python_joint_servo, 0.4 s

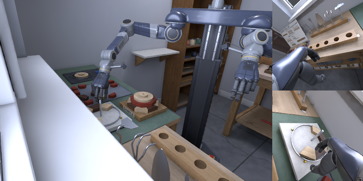R joints 76 90 -115 83 101 -28 -12, 513 -420 85, 0 -1 -100, 98 22 0, 50, tips 15 15 124, 24 79 126, 7 79 125, -10 40 65, -21 39 60. L joints 60 77 -75 130 55 -94 61, 409 188 233, 0 0 -100, -100 0 0, 52, tips 15 -14 124, 24 -80 125, 7 -80 125, -10 -40 66, -22 -39 60. Torso joints 572. Base. Camera 1171 147 533, -79 -44 -42, -50 87 4
right.servo_j([1.327, 1.572, -2.011, 1.445, 1.766, -0.494, -0.213])
right.gripper.move(0.050)
right.move_thumb(0.015, 0.015, 0.124)
right.move_index(0.024, 0.079, 0.126)
right.move_middle(0.007, 0.079, 0.125)
right.move_ring(-0.010, 0.040, 0.065)
right.move_little(-0.021, 0.039, 0.060)
left.servo_j([1.054, 1.337, -1.305, 2.276, 0.965, -1.634, 1.065])
left.gripper.move(0.052)
left.move_thumb(0.015, -0.014, 0.124)
left.move_index(0.024, -0.080, 0.125)
left.move_middle(0.007, -0.080, 0.125)
left.move_ring(-0.010, -0.040, 0.066)
left.move_little(-0.022, -0.039, 0.060)
torso.move(0.572)
base.move(0.000, 0.000, 0.000)

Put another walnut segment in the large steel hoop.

right.servo_j([1.449, 1.686, -2.139, 1.576, 1.248, -0.423, 0.670])
right.gripper.move(0.051)
right.move_thumb(0.015, 0.014, 0.124)
right.move_index(0.024, 0.080, 0.126)
right.move_middle(0.007, 0.080, 0.125)
right.move_ring(-0.010, 0.040, 0.066)
left.servo_j([1.054, 1.335, -1.310, 2.276, 0.960, -1.632, 1.065])
left.gripper.move(0.051)
left.move_ring(-0.010, -0.041, 0.066)
left.move_little(-0.021, -0.039, 0.060)
torso.move(0.573)
